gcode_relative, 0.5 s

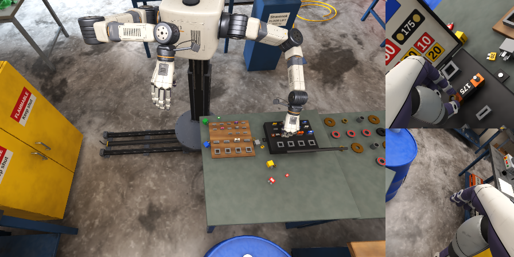R 521 18 1380, 0 0 -100, 100 0 0, 96, tips 15 -12 123, 21 106 124, 4 106 125, -13 107 122, -28 104 102. L 343 575 953, 0 0 -100, -100 -4 0, 0, tips 14 -36 123, 16 -57 125, 6 -43 69, -10 -40 61, -21 -39 55. Base. Camera 1008 240 2019, -48 -14 -86, -22 98 -4

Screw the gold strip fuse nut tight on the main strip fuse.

T2 G91 G1 X-0.1 Y0.2 Z-0.1 A0.1 B-0.1 C-21.3 S0.0
T2 M100 (middle) 0.1 -0.3 -4.3
T2 M100 (ring) 0.7 -1.1 -3.7
T2 M100 (little) 0.1 -0.9 -3.0
